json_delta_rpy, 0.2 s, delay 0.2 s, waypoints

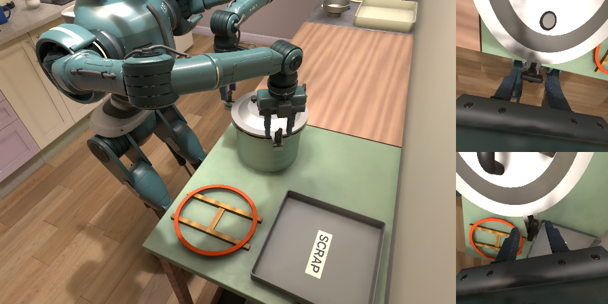R 502 -40 962, 0 -1 -100, 86 50 0, 46. L 300 76 967, 0 0 -100, 1 -100 0, 50. Base. Camera 671 -633 1486, -34 63 -70, 90 44 -5

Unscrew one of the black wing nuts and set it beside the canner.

{"right": {"position": {"x": 0.9, "y": 0.5, "z": -39.9}, "rotation": {"roll": 0.1, "pitch": 0.1, "yaw": 0.3}}, "left": {"position": {"x": 0.2, "y": 0.1, "z": -15.4}, "rotation": {"roll": -0.2, "pitch": 0.3, "yaw": 0.4}}, "base": {"forward": -0.7, "left": 0.0, "turn_left": 0.0}}
